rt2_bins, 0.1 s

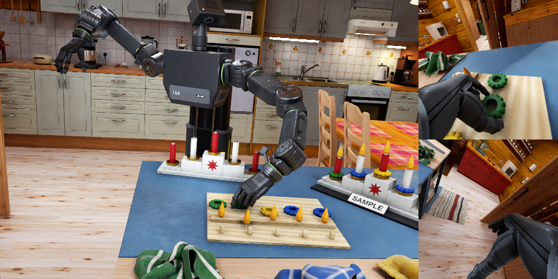R 493 -282 337, 0 0 -100, 100 0 0, 81, tips 13 -10 103, 18 89 104, 3 90 105, -11 90 102, -24 88 86. L 565 419 21, -16 -37 -91, -92 39 0, 32, tips 14 -9 105, 13 -71 106, 6 -37 60, -8 -34 53, -18 -32 48. Base. Camera 1519 724 480, -88 -39 -26, -42 91 7

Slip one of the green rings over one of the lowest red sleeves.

0 128 128 128 128 128 128 0 128 128 128 128 128 128 128 128 128 128 128 128 128 128 128 127 128 131 128 128 128 203 128 127 128 128 129 128 128 128 128 128 128 127 128 128 127 128 128 128
